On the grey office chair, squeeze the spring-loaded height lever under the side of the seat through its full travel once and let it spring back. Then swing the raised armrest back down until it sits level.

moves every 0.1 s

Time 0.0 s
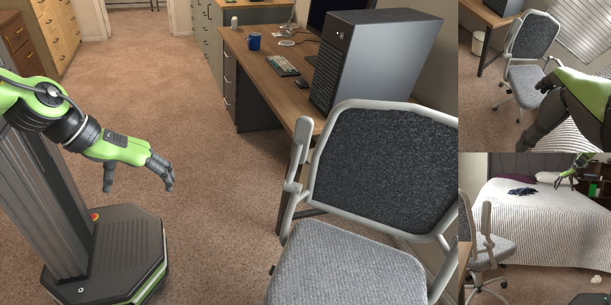C540 R456600344500600500597500523096t515488623i521606624m504606625r487607622e391501305

hold
R500501500
R500503500e500503500
R500506500e501506500
R500510501e501510500
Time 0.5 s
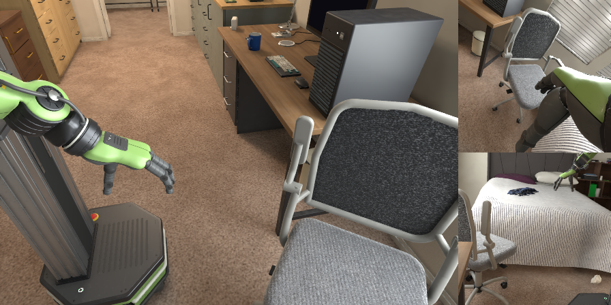C540 R456602344500600500597500523096t515488623i521606624m504606625r487607622e391503305

R500513501e501514500
R500516500e501516500
R501519500e499520500
R501522500e498523501
R500525501e496526501
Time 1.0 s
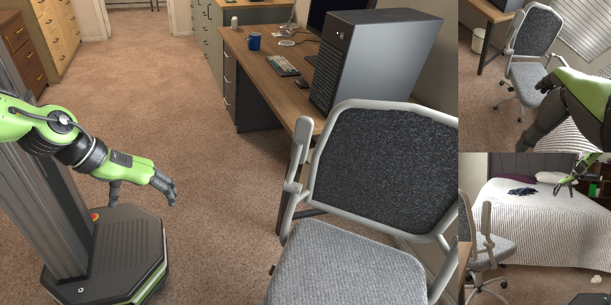C540 R456613344500600500597500523096t515488623i521606624m504606625r487607622e390513305

R500527501e492530503
R501527501e493529503
R501525501e497525501
R501523501e501521500
R501523501e500522500
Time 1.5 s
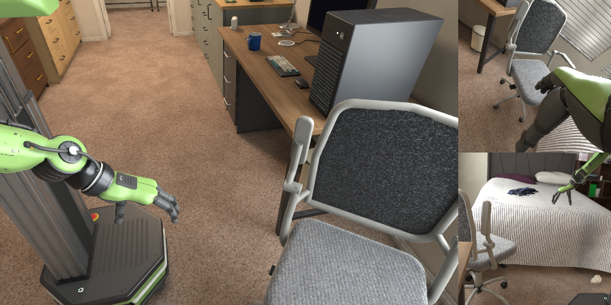C540 R456626344501600500597499523096t515488623i521606624m504606625r487607622e388527306

R501523501e500522500
R501523501e500522500
R501524501e498524501
R501524501e497524501
R501524501e498524501
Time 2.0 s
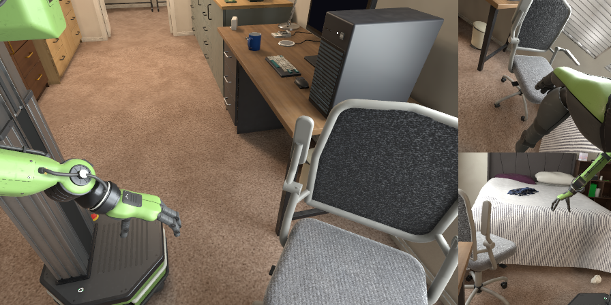C540 R456639344501600500597499523096t515488623i521606624m504606625r487607622e388540306

R501522501e501521500
R501523501e501521500
R501524501e499523500
R501524501e498524501
R501524501e498524501
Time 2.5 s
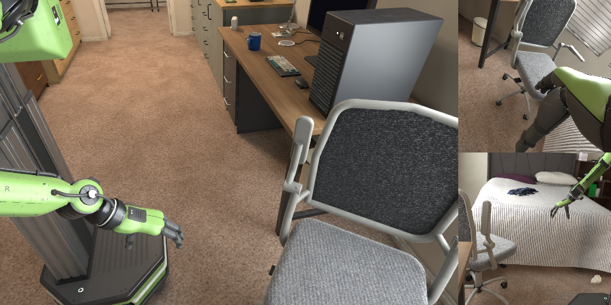C540 R456651344501600500597499523096t515488623i521606624m504606625r487607622e388552306

R501523501e501521500
R502523501e501521500
R501524501e499522500
R501524501e499523500
R501523501e499522500
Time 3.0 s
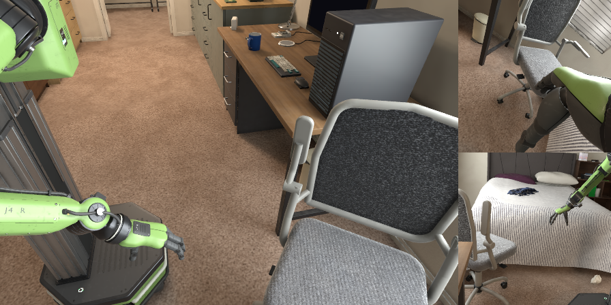C540 R456664344501600500597499523096t515488623i521606624m504606625r487607622e388565306

R501523501e500522500
R501523501e500522500
R501524500e498523501
R501523500e499522500
R501523501e499522500
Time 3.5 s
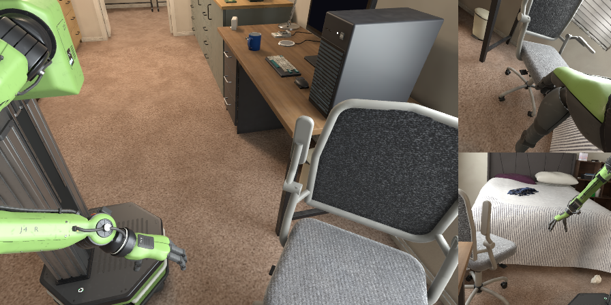C540 R456676344501600500597499523096t515488623i521606624m504606625r487607622e389577306

R501523501e499523500
R501524501e498524501
R501524501e498524501
R501523501e499522500
R501523501e500522500
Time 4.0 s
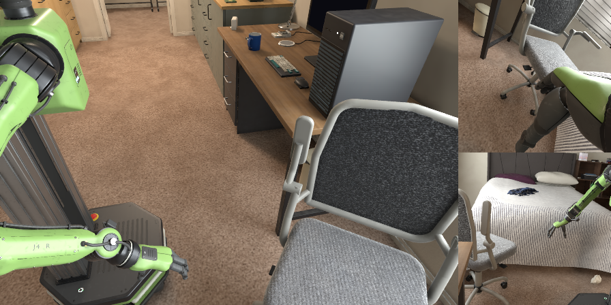C540 R456689344501600500597499523096t515488623i521606624m504606625r487607622e388590306

R501523501e500521500
R501521500e503519499
R501518500e507515498
R501515501e506512498
R500512501e502511499
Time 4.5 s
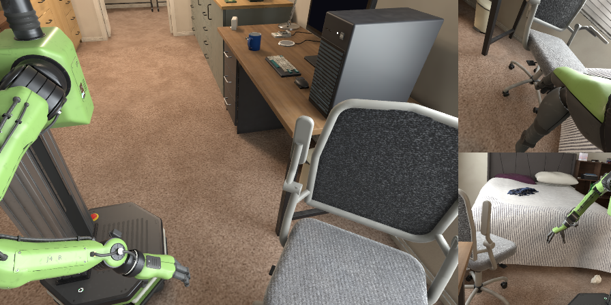C540 R456699344500600500597500523096t515488623i521606624m504606625r487607622e391599305

R500508500e500508500
R500505499e500505500
Re500502500
hold
hold
R499501500
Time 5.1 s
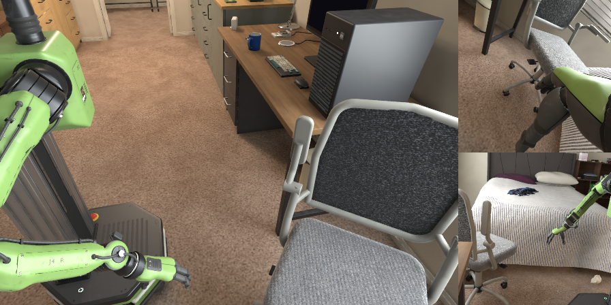C540 R456700344500600500597500523096t515488623i521606624m504606625r487607622e391601305

R499506500e499506500
R500514500e500514500
R501522500e497523501
R501526501e493529502
R500527501e492530502
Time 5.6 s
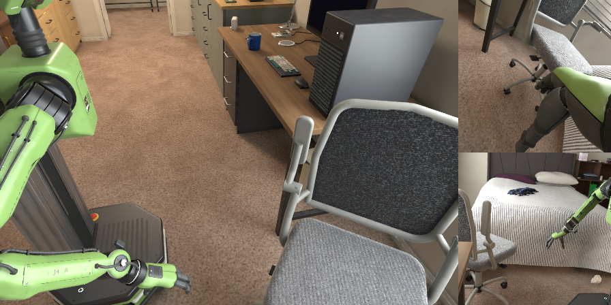C540 R456709344501600500597499523096t515488623i521606624m504606625r487607622e389611306

R500526501e494527502
R501524501e498524501
R501520501e505517498
R501512501e510508497
hold
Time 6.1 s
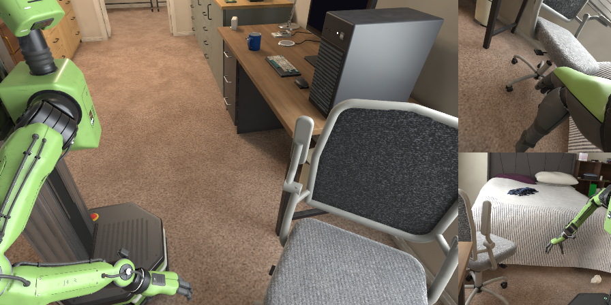C540 R456720344500600500597500523096t515488623i521606624m504606625r487607622e390621305

hold
hold
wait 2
Rt500499500i500501500
Rt500494498i500507497m500504498r500502499
Rt500486493i500515492m500512493r500508496
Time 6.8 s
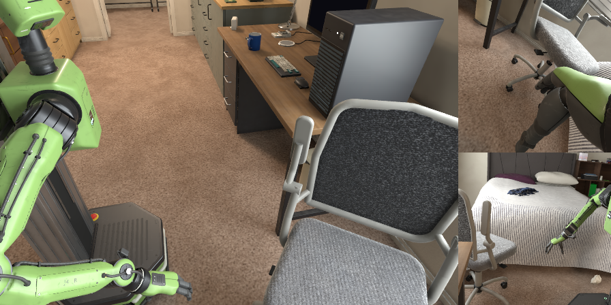C540 R456720344500600500597500523096t515487623i521606624m504606625r487607622e391621305

Rt500481488i500520487m500517489r500514491
Rt501482486i500518487m500516488r500515489
Rt499490491i500512489m500512490r500515488
Rt500495494i500506493m500508493r500511491
Ri500502497m500504497
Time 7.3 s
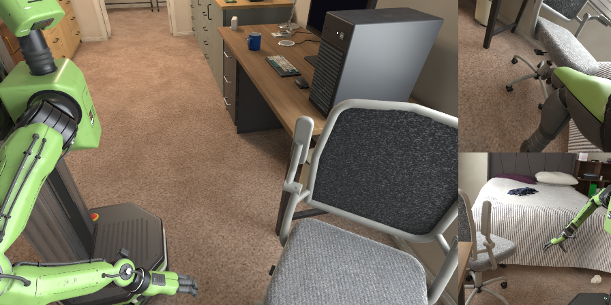C540 R456720344500600500597500523096t515464607i521630608m504629609r487628606e391621305

hold
R501500501497498499500
R503500502492494496500
R505501504488491494500
R505502505486490493500
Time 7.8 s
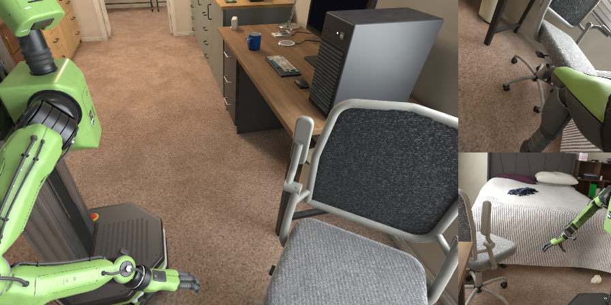C540 R458720345506599490595498531096t515464606i521630607m504630608r487631604e387626307

R507503506486490494500
R508503506486490494500
R509503507486489495500
R510504507486489495500
R511504508486489496500
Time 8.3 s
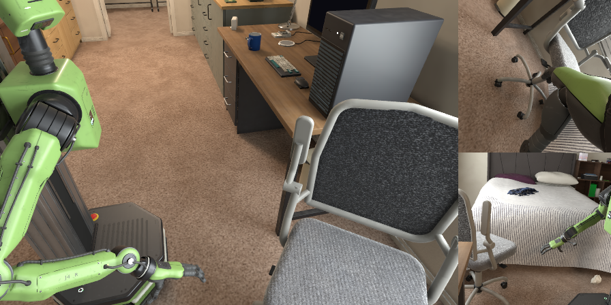C540 R463722347520592467587499550096t515464606i521630607m504630608r487631604e378642316

R513505508486489497500
R514505508485489497500
R515505509485489498500
R516505510486489498500
R516505510486489499500
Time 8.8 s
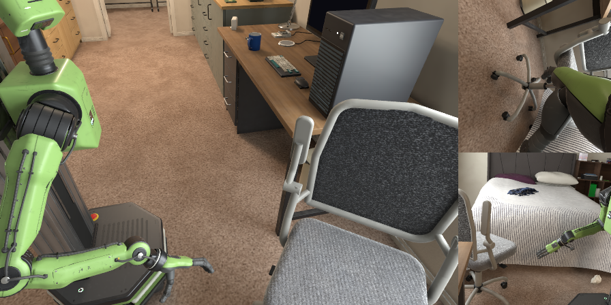C540 R471724351533579449575511565096t515464606i521630607m504630608r487631604e376658329

R517505510486488500500
R518505510486488500500
R518505510486488500500
R519505510486488500500
R519505511487488501500
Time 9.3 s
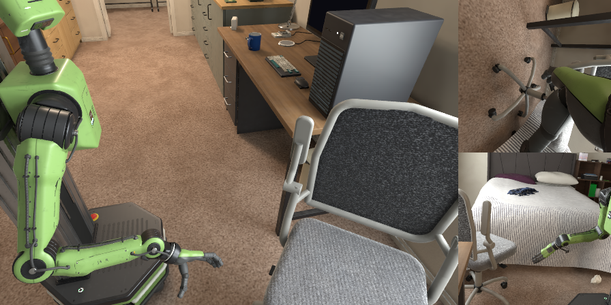C540 R481726356546564438559530575096t515464606i521630607m504630608r487631604e380670343

R520505511487488501500
R520504511487487502500
R520504511487487502500
R521504511487487502500
R521504510487487502500
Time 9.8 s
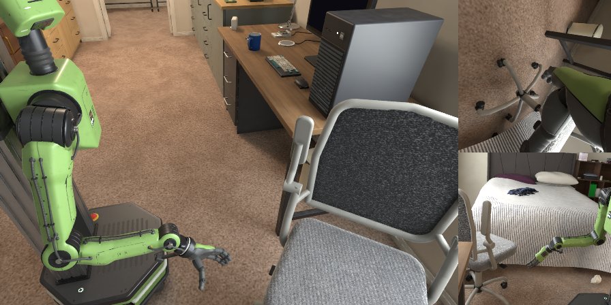C540 R493728362559550437539551577096t515464606i521630607m504630608r487631604e389676355

R521504511487487502500
R521504511488487503500
R521503510488487503500
R521503510488487503500
R521503510488487503500
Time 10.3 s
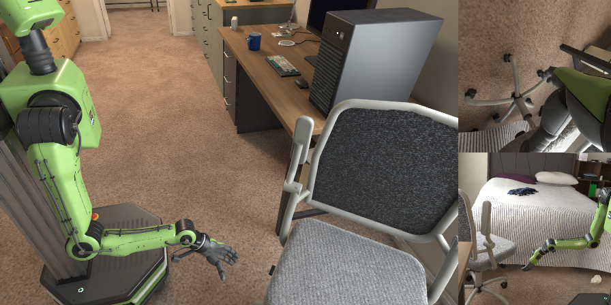C540 R505730367572539442518570569096t515464606i521630607m504630608r487631604e400679364

R522502510488487503500
R522502509488486503500
R521502509488486503500
R521502509489487503500
R521501509489487504500
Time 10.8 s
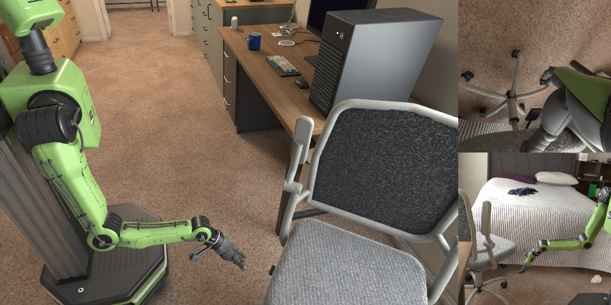C540 R517731372582532453499583555096t515464606i521630607m504630608r487631604e411679372

R521501509488486504500
R521501509489486503500
R521501508489486503500
R521500508489486504500
R521500508489486504500
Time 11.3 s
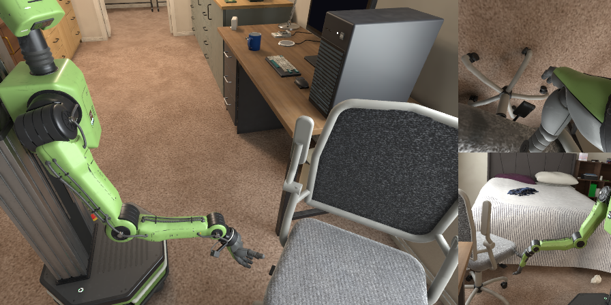C540 R530731377591530471480593531096t515464606i521630607m504630608r487631604e424675377

R521500507490486504500
R517500506492489503500
R508499504496494502500
hold
R500500500500500500500
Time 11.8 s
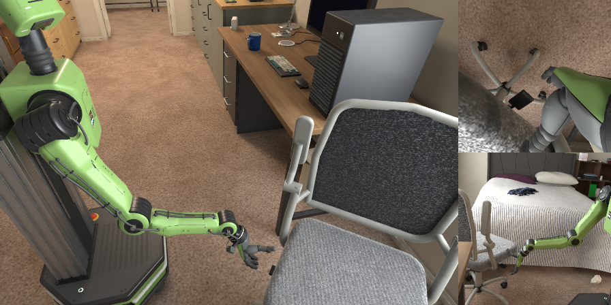C540 R537731380593531482471595515096t515464606i521630607m504630608r487631604e431672380

hold
R500500500
R504500497500501500500
R513500492499502500500
R519499489499502500500
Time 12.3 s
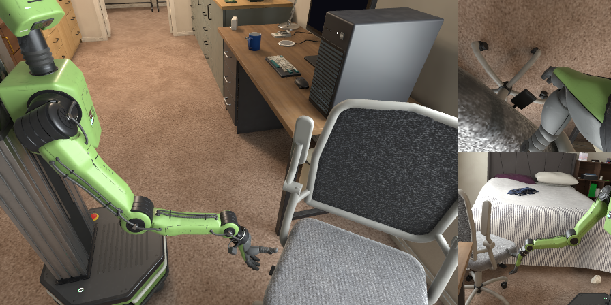C540 R539731378593531481472595516096t515464606i521630607m504630608r487631604e435670380

R519500490
R516500492499501500500
R513499493500501500500
R509499495
R505500498
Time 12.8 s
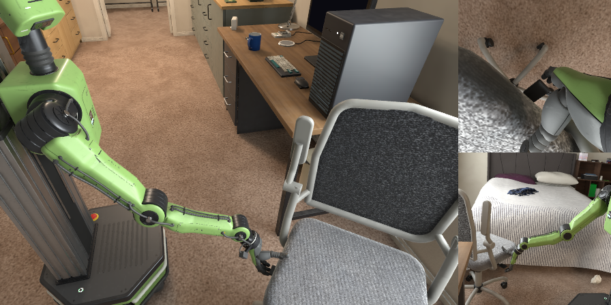C540 R547731374593530478472595515096t515464606i521630607m504630608r487631604e445663381

hold
hold
R499499501500500500500
hold
R500500500
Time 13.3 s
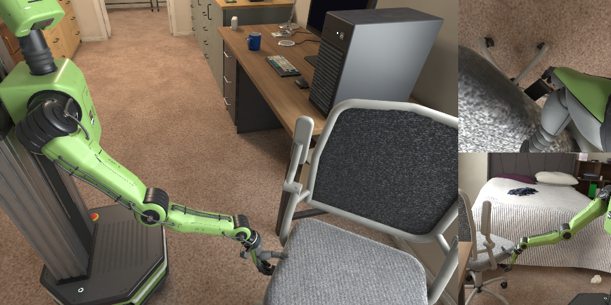C540 R548731374593530478472595515096t515464606i521630607m504630608r487631604e445663381

hold
hold
Rt500505505i500495504m500495504r500495504
hold
Ri500495504m500495504r500495504
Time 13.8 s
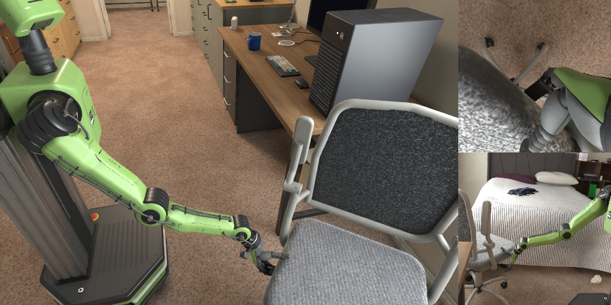C540 R548731373593531478472595515096t515467610i521626610m504627611r487627607e446663381

Rt500503503i500496504m500495504r500496504
Ri500496503m500495504r500496504
Rt500503502i500495504m500495504r500496504
Rt500503502i500499501m500495504r500494504
Rt500503502m500495504r500494504
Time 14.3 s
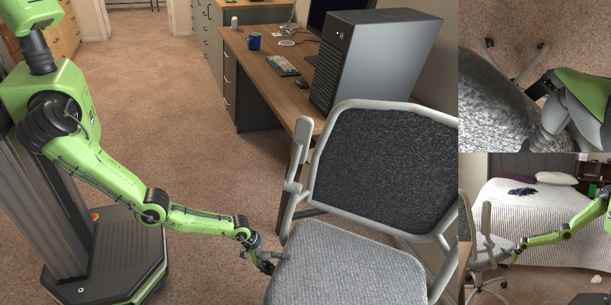C540 R548731373593531478472595515096t515472614i521622614m504618618r488619614e445663381

Rt500503502m500495504r500494504
Rt500503502m500497502r500495503
Rt500503502m500500499r500501499
Rt500504502
Rt500504502
hold
Rt500503502i500499500
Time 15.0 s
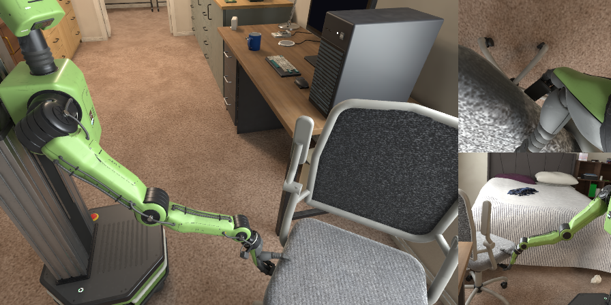C540 R548731373593530478472595515096t515479618i521623614m504618619r487618615e446663381

hold
hold
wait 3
Rt500504501i500496502m500497501r501499501
Rt500519505i500489505m500492502r501497501
Rt501535505i499481507m500487502r501494502
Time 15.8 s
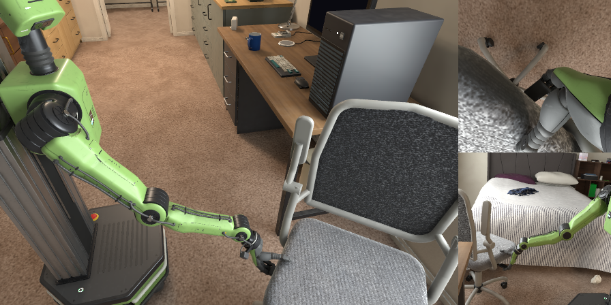C540 R548731373593531478472595515096t515486621i521619615m504616619r487617615e445663381

Rt502538503i499479507m500487502r500494502
hold
Rt501531501r500498501
Rt500531501i501491503m500496502r500498501
Rt499532499i501491503m500495502
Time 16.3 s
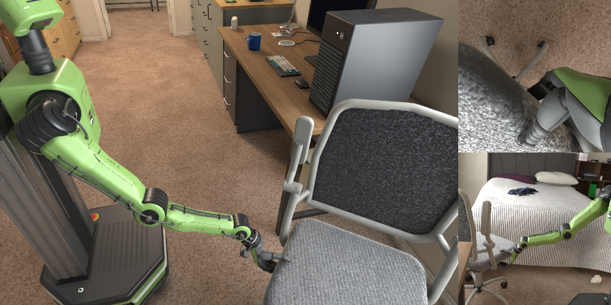C540 R548729373593529478474595515092t516497624i520605620m504603622r488610618e445663381

R498508500500500502500t499534499i501490503m500495502
Rt500540499i500485506m500490504r500499501
Rt501547497i500478508m500483502
Rt502553491i500473505m500478500r500499501
Rt503554490i500469502m500482499r500498501
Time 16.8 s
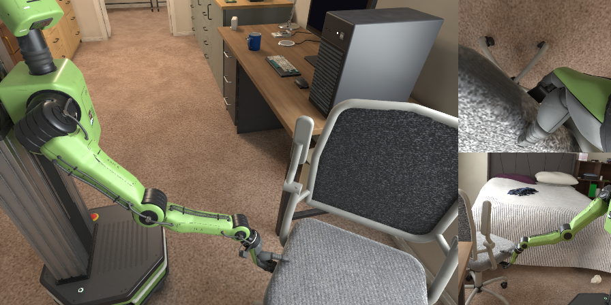C540 R548729373593529478474595516086t515496625i520599625m504594626r488609619e444664381

Rt504555491i500471501m501486499r500498501
Ri500477501r500498501
Rt504556491i500480501r500493502
Rr500489503
Rt501532500i500489501m500493499r500495501
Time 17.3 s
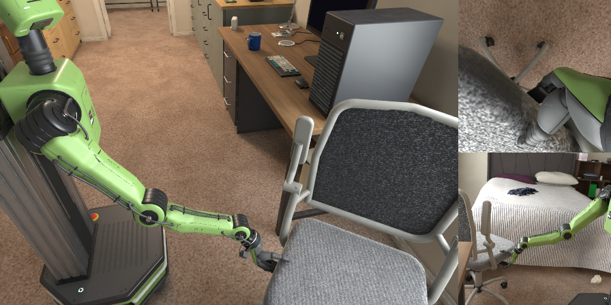C540 R548730373593529478474595516083t515495624i520593625m504592626r488599622e445663381

R500505501t500503500i500499500m500499500r500505499
R499505501t500499500i500501500m500501500r500510498
R498504501t500498500i500502500m500503500r500509498
R498503502t500498500i500502501m500503500r500507498
R498501502t501498500i500505501m500509500r500507497
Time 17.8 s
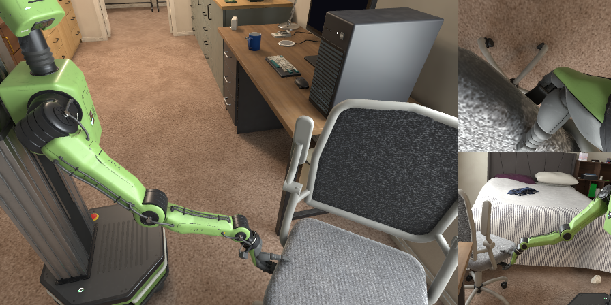C540 R547731373593530478472595515096t514486622i520601624m504596626r488611619e444664381

R498499502t501493497i501513497m500516497r500509494
R498499502t501486492i501519490m500518493r500517487
R498498502t505479483i501520486m500517490r500513489
R498498502t499487490i501517485m500514491r500509493
R495500503t498495496i501511488m500509494r500501499
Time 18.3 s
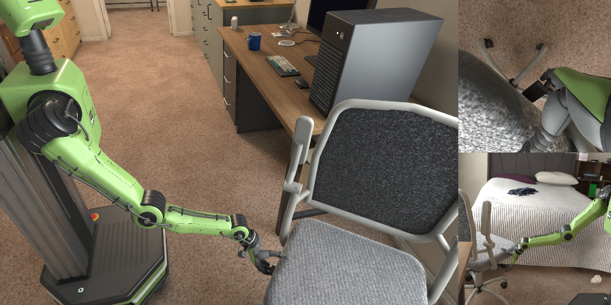C540 R546731374593531478472595516096t515470612i521630608m504622615r488629606e443665381

R491501505500499500500t500496498i500499500r500498502
R487500507i500493505m500501499r500496503
R483500508501499500500t500501501
R481500508501499500500
R480500509500498500500i500499501
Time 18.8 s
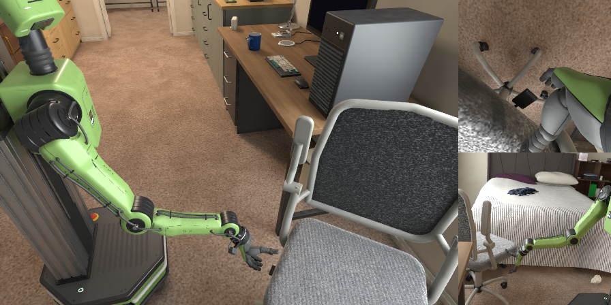C540 R538731378593531480472595516096t515469612i521625611m504624613r488625609e433671380

R484500508500498500500
R492500504
hold
hold
R501487511505504498500t500507504i500492506m500493506r500493505
